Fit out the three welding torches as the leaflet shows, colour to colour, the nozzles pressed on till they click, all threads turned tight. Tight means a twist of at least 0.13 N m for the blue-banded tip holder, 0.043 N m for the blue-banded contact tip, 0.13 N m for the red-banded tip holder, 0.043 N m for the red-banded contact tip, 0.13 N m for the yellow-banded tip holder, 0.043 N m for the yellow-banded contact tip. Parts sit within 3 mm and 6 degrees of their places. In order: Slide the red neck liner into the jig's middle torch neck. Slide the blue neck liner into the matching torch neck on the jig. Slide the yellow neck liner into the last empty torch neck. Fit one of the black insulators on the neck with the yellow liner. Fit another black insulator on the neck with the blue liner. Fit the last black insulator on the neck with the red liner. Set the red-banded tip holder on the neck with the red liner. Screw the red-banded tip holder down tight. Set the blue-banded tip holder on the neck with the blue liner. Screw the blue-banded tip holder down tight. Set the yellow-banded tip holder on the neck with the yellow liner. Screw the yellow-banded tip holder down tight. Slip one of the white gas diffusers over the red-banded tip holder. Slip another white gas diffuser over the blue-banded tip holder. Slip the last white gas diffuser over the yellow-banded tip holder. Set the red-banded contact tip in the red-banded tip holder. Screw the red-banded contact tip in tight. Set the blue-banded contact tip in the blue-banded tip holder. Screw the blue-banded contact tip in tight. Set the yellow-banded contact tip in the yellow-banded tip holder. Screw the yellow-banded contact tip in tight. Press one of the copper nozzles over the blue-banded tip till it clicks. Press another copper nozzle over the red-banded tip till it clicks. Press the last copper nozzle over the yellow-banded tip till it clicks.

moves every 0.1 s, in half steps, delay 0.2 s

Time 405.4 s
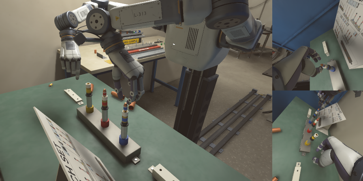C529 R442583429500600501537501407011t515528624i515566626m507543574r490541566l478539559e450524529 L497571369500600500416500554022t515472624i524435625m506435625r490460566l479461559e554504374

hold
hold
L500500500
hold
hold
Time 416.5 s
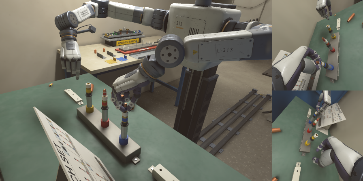C529 R443583429500600501536501407011t515528624i515566626m507543574r490541566l478539559e450524529 L498580368500600500597500476003t516462624i524442625m506446624r490458556l478458551e601515351

L498500500500602500500
L498500502500610500500
L498500502500614498500
L498500502500610498500e393502536
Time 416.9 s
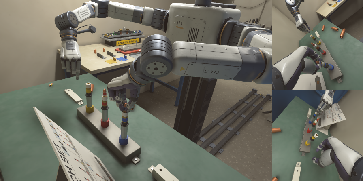C529 R442583429500600501536501407011t515528624i515566626m507543574r490541566l478539559e450524529 L497580368499600500562500421003t516461624i524442625m506446624r490458556l478458551e593532350

L500500502498594498500e405488536
L500498502498568498500
L502498502498536498500
hold
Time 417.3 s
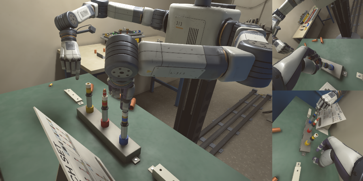C529 R442583429500600501536501407011t515528624i515566626m507543574r490541566l478539559e450524529 L497580368498600500497500400003t516462624i524442625m506446624r490458556l478458551e574533356

hold
hold
Lt499493498i499503499m500503499r500499500
L502498502498498498500t500499500i500501500m500501500r500499500
L502498502498484498500t500502500i500498500m500498500r500501500
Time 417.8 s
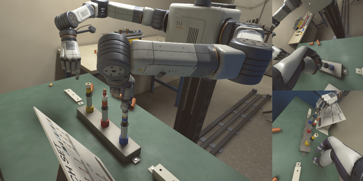C529 R442583429500600501536501407011t515528624i515566626m507543574r490541566l478539559e450524529 L497580368499600501487500401003t516462624i524442625m506446624r490458556l478458551e569533358

L502500500500462498500t500503500i500496500m500496500r500501500e534496481
L504500500500430498500
L504500498500406500500i500499500
Re500500498 L504500500500392500500i500501500e607490466
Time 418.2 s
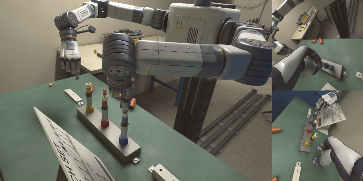C529 R442583429500600500536501407011t515528624i515566626m507543574r490541566l478539559e450524529 L497580368500600500505500400009t516465624i524439625m506443624r490458556l478458551e572533357

L504500500500390500500t500501500m500497500r500501502l500501502
L502498502500396502500l501502503e584466484
L500498502500402502500e564450493
L500500502500410502500t499502500i500499500r500500502l501502503
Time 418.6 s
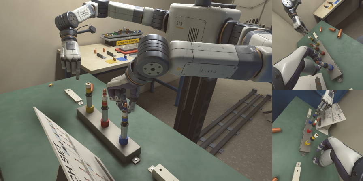C529 R443583429500600501536501407011t515528624i515566626m507543574r490541566l478539559e450524529 L498580368501600499571499429011t516466624i524440625m506441625r490459557l478459552e591531350

L500498502500418502500r500500504l500501505
L502502502500422500500m500499500r500500504
L500500502500422500500e498476504
L498500502500420500500r500500502l501500502
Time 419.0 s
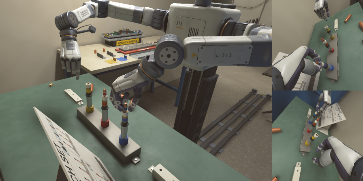C529 R442583429500600501536501407011t515528624i515566626m507543574r490541566l478539559e450524529 L498580369500600499599500483014t515468624i524439625m506439625r490459561l478461556e601521349

L498500502500416500500r500500502
L498500500500404500500r500500502
L498500502500394500500m500500501r500500502
L498500502498388500500r500500502
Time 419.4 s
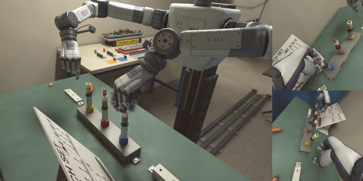C529 R442583429500600501536501407011t515528624i515566626m507543574r490541566l478539559e450524529 L498580369501600500592499539014t515468624i524439625m506438625r490459564l479461559e599517350

L498500500498388498500e401490530
L496500500500388498500
L498500500500388498500e401502540
L500502502500388498500e405492548
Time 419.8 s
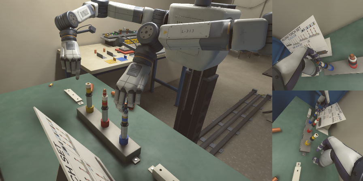C529 R442583429500600501536501407011t515528624i515566626m507543574r490541566l478539559e450524529 L497579369500600500539500592014t515468624i524439625m506438626r490459566l479461559e583515354

L500502502500388496500e411464560
L498500502500388496500e417454568
L498498500500390498500i500500501e429474559
L498498500500406500500
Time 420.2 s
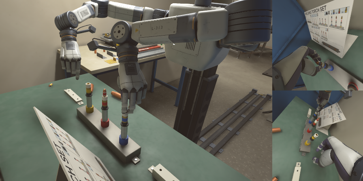C529 R442583429500600501536501407011t515528624i515566626m507543574r490541566l478539559e450524529 L497580369500600500463500593014t515468624i524439625m506438626r490459566l479461559e565512363

L500500498502426500500
L500500498502458500500
hold
L500500502500498500500
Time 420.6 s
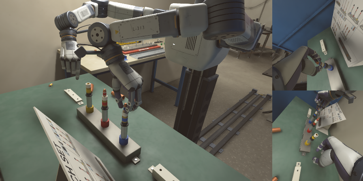C529 R442583429500600501536501407011t515528624i515566626m507543574r490541566l478539559e450524529 L497580369500600500416500555015t515468624i524439626m506438626r490459566l479461559e554511372

hold
L500500502t500496501i500506500m500506500
hold
Lt500495500i500507499m500506499
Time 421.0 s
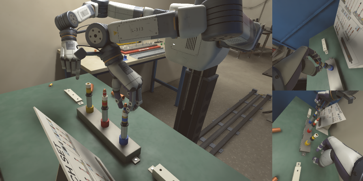C529 R442583429500600500536501407011t515528624i515566626m507543574r490541566l478539559e450524529 L497580369500600500415500552014t515468624i524439626m506438626r490459566l479461559e553512372

L502500502500502500500t500494499i500507499m500504499
L500500502500506500500t500498499i500502499m500502499
L500500500500518500500t500493498i499504499m500503499r500500499
L500500500500532500500t500489496i498506497m500504498r500500497l500499498
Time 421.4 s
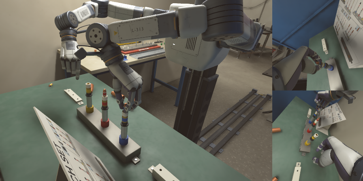C529 R442583429500600501536501407011t515528624i515566626m507543574r490541566l478539559e450524529 L497580369500600500415500553005t515464625i525445626m506444626r490459566l479461559e554512372

L500500500500556500500t500490497i498506498l501500497e522472492
L500500502500578500500r500500497l501500497
L502498502500596500500r500500497l501499497
L502500500500606500500t501490497i498507498m499505498l500500498
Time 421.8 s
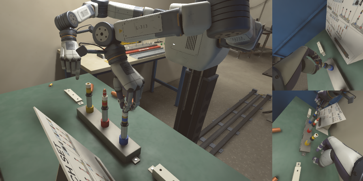C529 R442583429500600501536501407011t515528624i515566626m507543574r490541566l478539559e450524529 L497580369500600500434500575003t515463624i524445626m507444625r490459563l479461557e556510371

L502500500500614500500t501489496i498508497r500500497l500500498e575476462
L502500500500614500500t501487495m499506497l500500498
L504500502500614500500r500499497l500499498e593492458
L502498500500614500500l500499498
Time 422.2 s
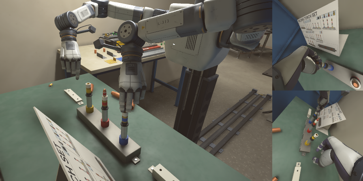C529 R442583429500600501536501407011t515528624i515566626m507543574r490541566l478539559e450524529 L497580369501600500503500600003t516463624i524445626m506445625r490460560l479461554e568504364

L502498500502614502500t500488496r500499498e599512462
L502498500502610502500
L502498500500600502500r499499498l500499499e574516479
L502500500500586502500e550508489
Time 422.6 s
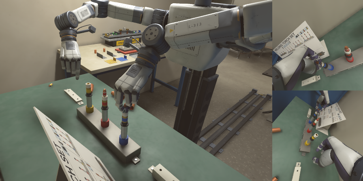C529 R442583429500600501536501407011t515528624i515566626m507543574r490541566l478539559e450524529 L498580369501600500574499567002t516462624i524445626m506445625r490459557l479460552e586504356

L502498500502578500500
L500498498502574500500
L498498498502570502500
L498498500502568502500e512568482
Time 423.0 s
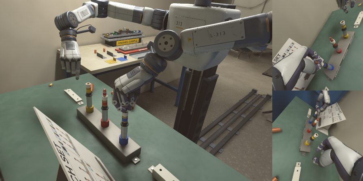C529 R442583429500600501536501407011t515528624i515566626m507543574r490541566l478539559e450524529 L498580369501600499599499512002t515461624i524445626m506444625r490458556l478459551e598507353

L498498500500574500500e502600480
L500498498500582500500
L500498498500590500500
L498498500500600500500
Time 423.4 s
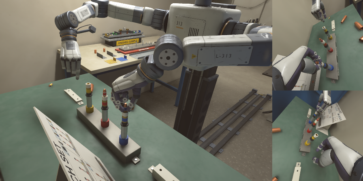C529 R442583429500600501536501407011t515528624i515566626m507543574r490541566l478539559e450524529 L498580369500600499593499463002t515462624i524445626m506445625r490458556l478459551e600520350

L498500500500610500500
L498500500500614500500
Re500502500 L498498500500610500500e393506534
L498498502500592498500
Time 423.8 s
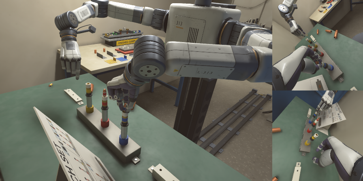C529 R442583429500600501536501407011t515528624i515566626m507543574r490541566l478539559e450524529 L498580368499600500546500411002t515462624i524445626m506445625r490458556l478459551e589531351

L498498502498570498500
L498498502498538498500
L500498502
hold
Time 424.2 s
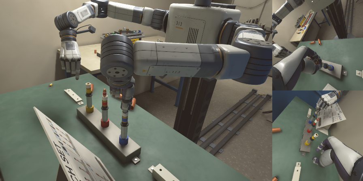C529 R442583429500600501536501407011t515528624i515566626m507543574r490541566l478539559e450524529 L497580368499600501489501401002t515462624i524445625m506445625r490458556l478459551e571532357

hold
Lt500492498i499505499m500503499r500499500
L500498502498496500500t500498500i500501500m500501500r500499500
L500498502498482500500t500501500i500498500m500498500r500501500
L500500500498462500500t500503500i500496500m500496500r500501500
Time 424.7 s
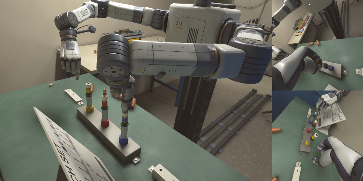C529 R442583429500600501536501407011t515528624i515566626m507543574r490541566l478539559e450524529 L497580368499600501487501401003t515463625i524446626m506445625r490458556l478459551e569532358

L500500500498432498500t500505500i500493500m500494500r500501501l500500501e565496473
L502500500500404500500t500504499i500493499r500502503l500500503
L504500500500392500500t500502499i500496499r500501506l500501503e605482468
L504502500500390500500i500499500m501499500l501502505
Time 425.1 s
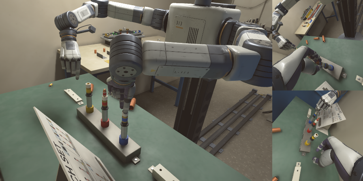C529 R442583429500600501536501407011t515528624i515566626m507543574r490541566l478539559e450524529 L497580369500600499521499402012t515467625i524440626m506440625r490459557l478459552e576532355

L502498500500394502500r500500503l501501503
L500498502500402502500r500500502l500500503e566452493
L500500502500410502500r500500502l500500502
L500500502500418502500r500500502
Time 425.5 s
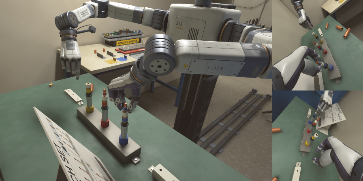C529 R442583429500600500536501407011t515528624i515566626m507543574r490541566l478539559e450524529 L498580369500600499582499443015t515468624i524438626m506439625r490460562l479460556e595528350

L502502502500422502500r500500502l501500502e510448508
L500500500500422500500r500500502e498468506
L500498502500420500500l501500501
L498500502500416500500
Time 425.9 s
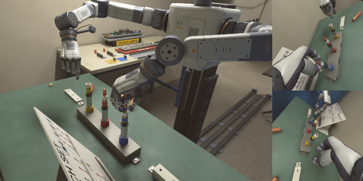C529 R442583429500600501536501407011t515528624i515566626m507543574r490541566l478539559e450524529 L498580369500600499600500497015t515468624i524438626m507439625r490460565l479460559e601518350

L498500500500406500500
L498500500500396500500
L496500502500388500500
L496500500500386498500e401488530
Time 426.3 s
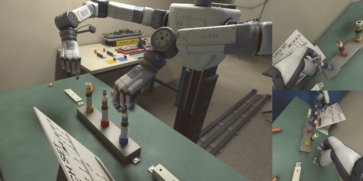C529 R443583429500600501536501407011t515528624i515566626m507543574r490541566l478539559e450524529 L498580369500600500583500555015t515468624i524438626m507439625r490460566l479460559e596514351

L498500500500388498500
L498500500500386498500e403500540
L500502502500386496500e405504546
L500502502500388496500e411476558
